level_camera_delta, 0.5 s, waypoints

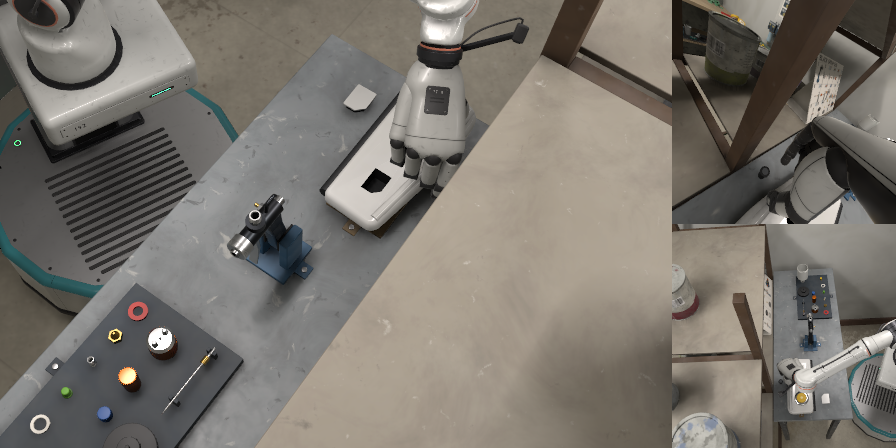R 223 1108 651, 8 100 -3, -13 -2 -99, 29, tips 21 32 177, 22 102 178, 9 61 105, -14 57 93, -31 56 85. Camera 1198, 5 89 45, 100 -5 0

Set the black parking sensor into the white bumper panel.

R502511491499500499500t500500500i500499500m500501501r500500500l500500500
